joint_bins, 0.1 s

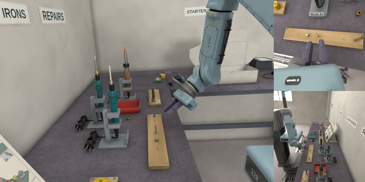R joints 74 48 4 122 68 59 -3, 351 -354 95, 77 23 -59, 29 -96 1, 18. Torso joints 482. Base. Camera 411 347 404, 6 -95 -31, -100 -4 -7

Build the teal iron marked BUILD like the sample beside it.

126 135 129 125 132 127 124 63 128 128 128 128
